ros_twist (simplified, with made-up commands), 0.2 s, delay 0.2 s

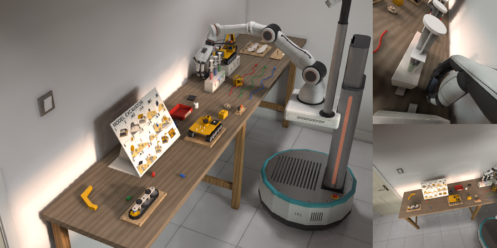R 769 -67 33, -5 -12 -99, 35 93 -13, 49, tips 21 32 176, 34 103 178, 9 101 178, -14 57 86, -30 57 78. Base. Camera -176 2707 1447, 31 -79 -53, -93 -37 0

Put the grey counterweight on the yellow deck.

twist: {linear: {x: -0.005, y: 0.000, z: 0.068}, angular: {x: 0.00, y: 0.00, z: 0.00}}
gripper: {position: 0.034}
thumb: {thumb_x: 0.000, thumb_y: 0.000, thumb_z: 0.000}
index: {index_x: 0.000, index_y: 0.000, index_z: 0.000}
middle: {middle_x: 0.000, middle_y: 0.000, middle_z: 0.000}
ring: {ring_x: -0.004, ring_y: 0.003, ring_z: -0.015}
little: {little_x: -0.002, little_y: 0.005, little_z: -0.012}
cmd_vel: {linear: {x: 0.000, y: 0.000}, angular: {z: 0.00}}
